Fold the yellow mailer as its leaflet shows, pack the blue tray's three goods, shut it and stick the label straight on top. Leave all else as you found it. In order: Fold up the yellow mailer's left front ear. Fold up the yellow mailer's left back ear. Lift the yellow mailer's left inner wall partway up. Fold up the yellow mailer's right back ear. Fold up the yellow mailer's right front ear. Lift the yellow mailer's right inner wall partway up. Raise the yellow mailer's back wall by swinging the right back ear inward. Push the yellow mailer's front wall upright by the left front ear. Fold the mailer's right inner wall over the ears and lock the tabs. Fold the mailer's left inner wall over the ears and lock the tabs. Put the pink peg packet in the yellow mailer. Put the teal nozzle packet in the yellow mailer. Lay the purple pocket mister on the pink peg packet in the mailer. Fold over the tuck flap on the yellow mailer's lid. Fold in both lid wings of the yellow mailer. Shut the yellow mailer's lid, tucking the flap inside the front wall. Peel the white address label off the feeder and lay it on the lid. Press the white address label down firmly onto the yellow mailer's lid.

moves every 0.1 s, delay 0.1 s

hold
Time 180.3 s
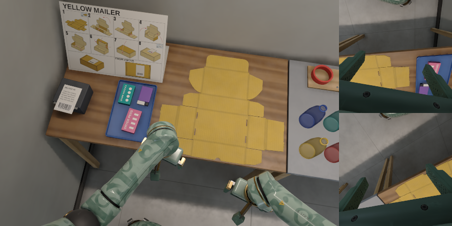C569 R556742274500600500411500545110e591647223 L494741306501600500411501546110e446685251

hold
Le491500502
hold
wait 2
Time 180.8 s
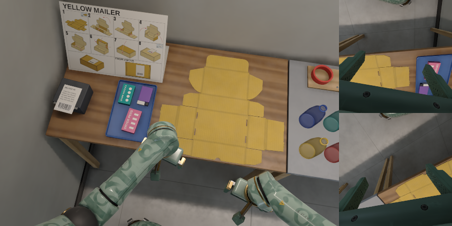C569 R556742274500600500411500545110e591647223 L494741306501600500411501546110e445685252

hold
B501499501
B503496504
B507491509
B512485516
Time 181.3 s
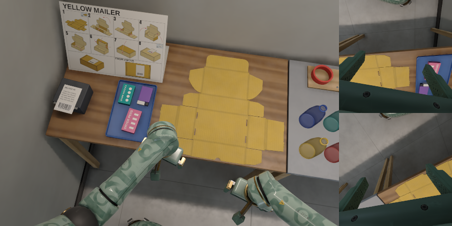C569 R557742275500600500411500545110e593647225 L494741306501600500411501545110e446685252

B517479522
B522475526
B525471530
B528468534
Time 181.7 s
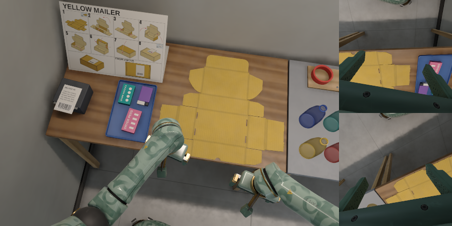C569 R564742282500600500408500539110e603647236 L499741310501600500408501539110e455685253

B530465537
B531464538
B530464537
B529466536
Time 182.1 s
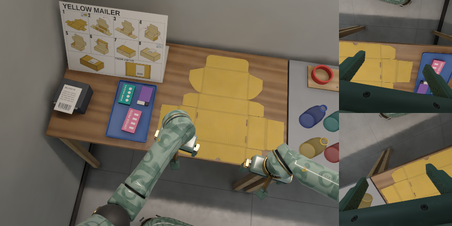C569 R572742294500600500405500530110e614647250 L505741315501600500405501530110e465685254

R499499499 B528468534
B526470532
B523474528
B518478523
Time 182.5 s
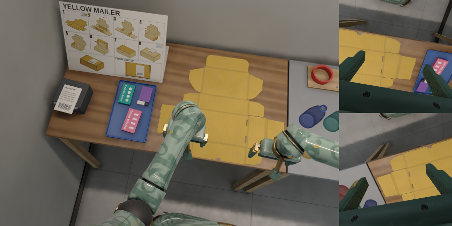C569 R581742308500600500402500519110e629647271 L512741322501600500402501520110e480685257

B514483517
B509489511
L499499498
hold
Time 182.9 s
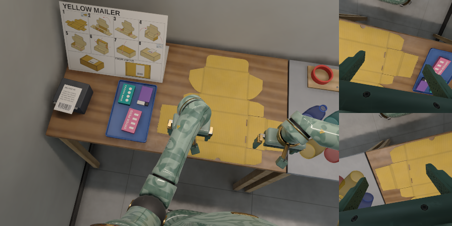C569 R584742315500600500401500515110e632647278 L515741325501600500401501515110e485685259

hold
hold
hold
hold
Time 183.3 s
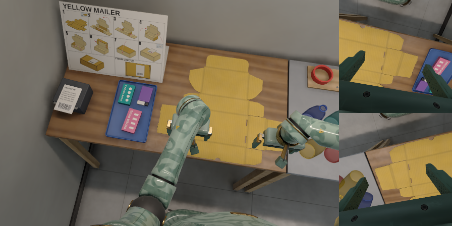C569 R583742314500600500401500515110e632647277 L514741325501600500401501515110e484685258

hold
hold
E501499
E514487
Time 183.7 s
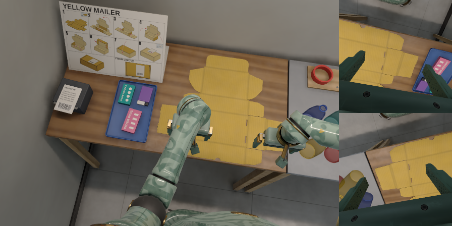C569 R583742314500600500401500515110e632647277 L514741325501600500401501515110e484685258

E535469
E552454
E549457
hold
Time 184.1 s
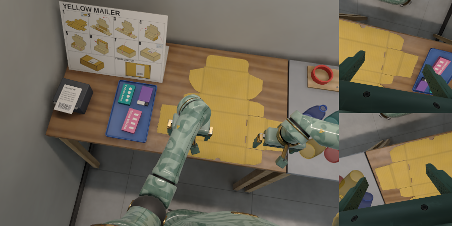C569 R584742314500600500401500515110e632647277 L514741325501600500401501515110e484685258

hold
hold
hold
hold
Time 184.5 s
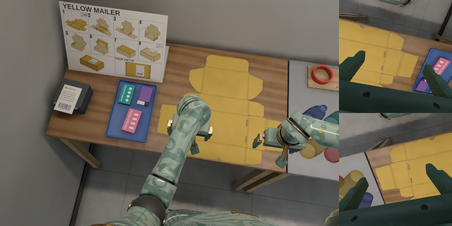C569 R583742314500600500401500515110e632647277 L514741325501600500401501515110e484685258

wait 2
L501499501
L503494507502501499500e497499505
L508484518506502498500e491497513
L513473529509504496500e484494523
L518464536511506495500e479490532
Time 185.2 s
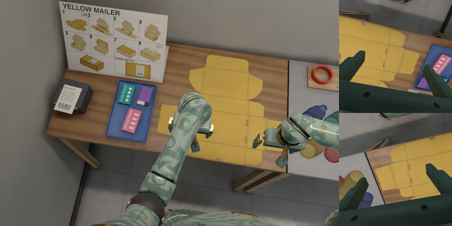C569 R583742314500600500401500515110e632647277 L517736330503600506402502517110e481684264

L520457537512507495500e473484539
L519454532511508495500e468478543
L515455524509509495500e463471545
L507461515505508497500e459465544
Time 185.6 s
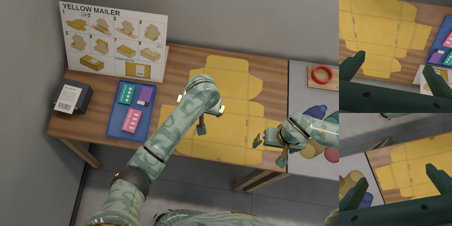C569 R584742314500600500401500515110e632647277 L525719344511597521404505528110e469675281

L495469505501506499500e457458542
L482478497497504502500e456453536
L470485491493500503500e456451528
L460491486491496504500e459451521
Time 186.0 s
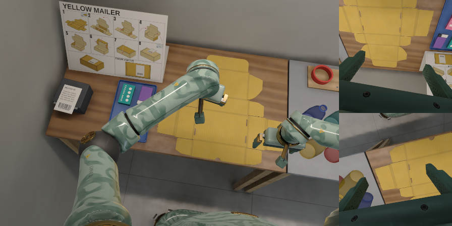C569 R584742314500600500401500515110e632647277 L521707345512597521407504536110e452657296

L454494483489492505500e462454513
L454496482489490505500e467459507
L459496483489489504500e473466503
L466497485491490503500e479474500
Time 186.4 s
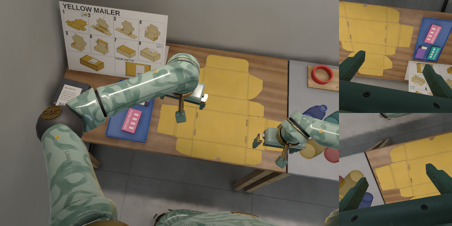C569 R583742314500600500401500515110e632647277 L503705339503600508403501524110e438640300

L476497489493493503500e486482499
L488498493496496502500e494491500
L496499497e498497500
Le500499500
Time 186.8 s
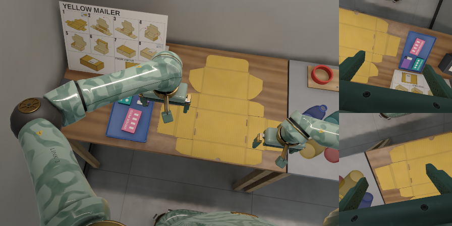C569 R583742314500600500401500515110e632647277 L495704335500600500401500515110e434635299

hold
hold
hold
R498500499500501501500
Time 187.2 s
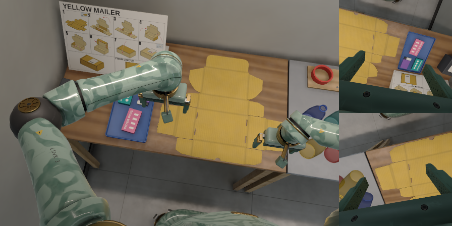C569 R583742314500600500401500515110e632647277 L495704335500600500401500515110e434635299

R494500498499504503500
R489499497498507505500e500501500
R484498497498510508500e499500501
R479497497497514510500e499501500
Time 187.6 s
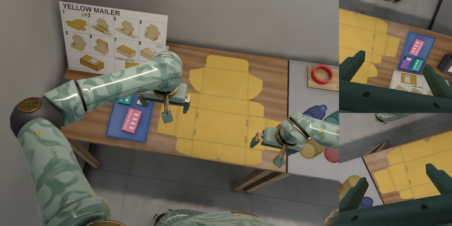C569 R579742313493600499403493524110e632648277 L495704335500600500401500515110e434635299

R474496497495518513500e499502499
R469495497494521515500e498503499
R465492499493524517500e498503499
R461488501491528519500e498504499
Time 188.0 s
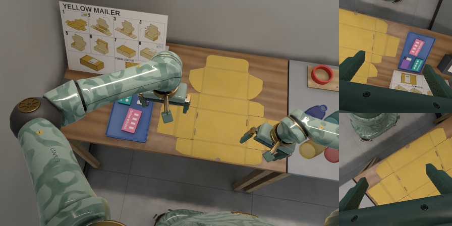C569 R567739313472596496418478552110e631649277 L495704335500600500401500515110e434635299

R459484504488532521500e499504498 L500500500
R458480509486535522500e498505498
R458476514484538524500e498505498
R460472520481542525500e498505498
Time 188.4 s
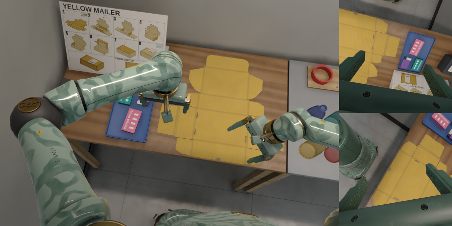C569 R550732317442582500462472588110e630650277 L495704335500600500401500515110e434635299

R465469527478544526500e498506497
R471468533475546528500e498506497
R479467540473548529500e498506496
R489469545470550530500e498507496
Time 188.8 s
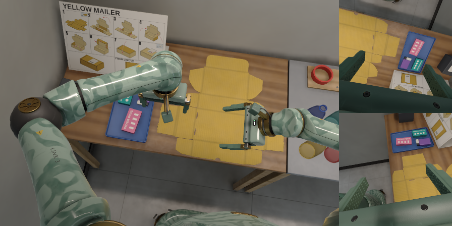C569 R538719330421558522531505595110e629652276 L495704335500600500401500515110e434635299

R499473548468551531500e497507496
R510479549466551532500e497508496
R520486549465552534500e497508495
R529495544464553534500e497508495
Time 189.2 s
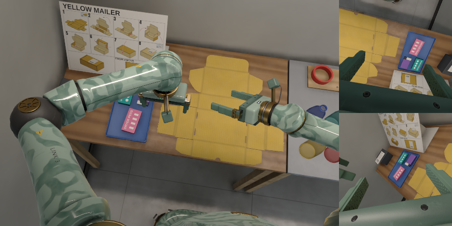C569 R541710350428541556566565538110e628655275 L495704335500600500401500515110e434635299

R537504538463553534500e497507496
R543515529463552533500e497507496
R546523519464552533500e496507496
R545528509465552531500e496506496
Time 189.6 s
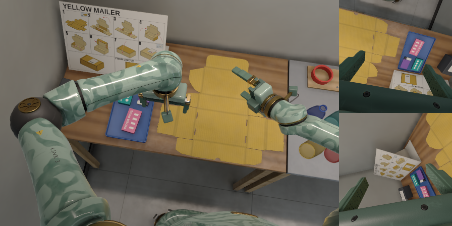C569 R558715363458548577523588458110e626657273 L495704335500600500401500515110e434635299

R541529500466551529500e496505498
R535525494468549528500e496502501
R527514492472546526500e496497505
R517502493474543523500e496491508
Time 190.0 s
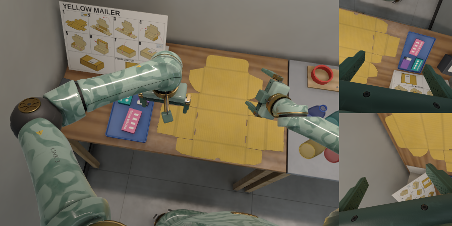C569 R572725362486571569450555433110e625658273 L495704335500600500401500515110e434635299

R508491493476540521500e495488513
R502484493478536520500e496486514
R497481491480532518500e496485513
R493479489481529515500e495485513
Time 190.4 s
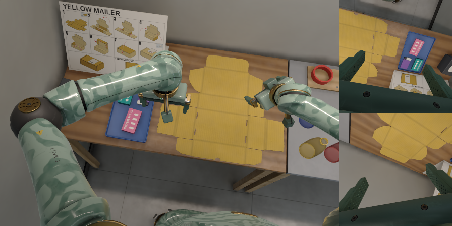C569 R574720358493587549410516460110e624653278 L495704335500600500401500515110e434635299

R491478487482526513500e495485512
R490478486483522511500e496486511
R490479486485518509500e497487509
R490480486486516507500
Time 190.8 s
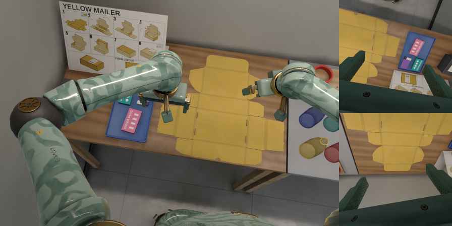C569 R570712353491595529401493491110e622648282 L495704335500600500401500515110e434635299

R490481488488513506500
R491484489489510505500
R493486491491508504500
R495489493494506503500
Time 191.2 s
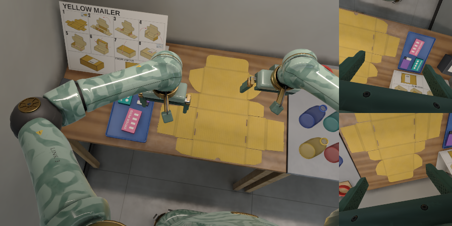C569 R567705348487598516401486509110e621644285 L495704335500600500401500515110e434635299

R497492495496504502500
R499495497
R500498498499501500500
hold
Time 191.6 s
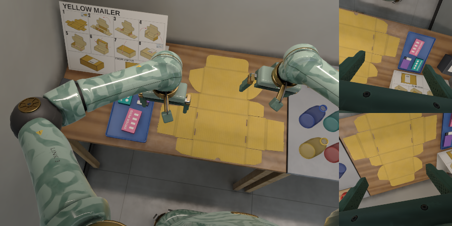C569 R566703347486598513402484513110e621643285 L495704335500600500401500515110e434635299

R500500500
hold
hold
R500502499e500502500 L500502499e499502500
R500506499e500507500 L500506499e499506500
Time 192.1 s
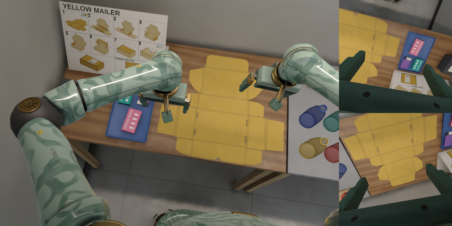C569 R566703347486598513402484514110e621643285 L495705335500600500401500515110e434635299

R500510499e500512500 L500510500e499511500
R500514500e500516500 L500513500e499514500
R500518500e500519500 L500517500e499518501
R500521500e499523500 L500522499e500521500
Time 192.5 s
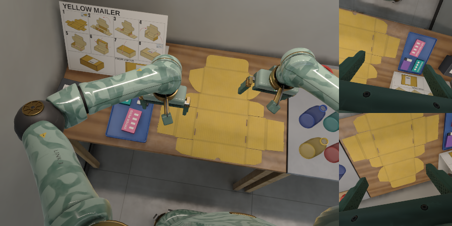C569 R566709347486598513402484514110e621650285 L495711335500600500401500515110e434641300

R500524500e499524500 L500525499e500523500
R500525500e499524500 L500525500e500523500
R500524499e500524500 L500524500e500523501
R500521499e500523501 L501522500e499522501
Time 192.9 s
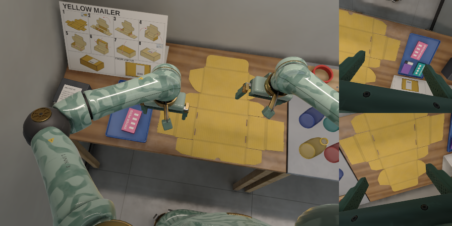C569 R566720347486598513402485514110e621660285 L495721336500600500401500515110e434651300

R500521499e501522501 L501520499e499521501
R500521500e500522501 L500520499e499521501
R500520500e500522501 L500520499e499521501
R500521499e501522501 L500521500e499521501
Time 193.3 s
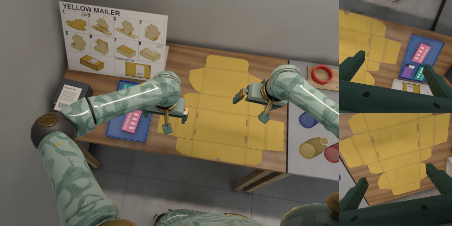C569 R566728347486598513402484514110e621669285 L495730335500600500401500515110e434660300

R500521499e501522501 L500520500e499521501
R500520500e501521502 L500520500e499521501
R500519500e501521502 L500519499e499521501
R500519499e502521502 L499520500e499520501
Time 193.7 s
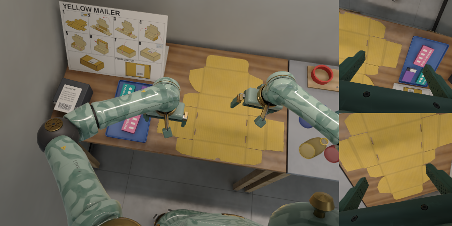C569 R566737347486598513402484514110e622678286 L495739335500600500401500515110e433669301

R500519499499500500500e502521502 L500520500e499520502
R501522500e501523502 L500522499e499522502
R500522500e502524502 L500521499e499522502
R500522500e502524502 L500522500e499523502
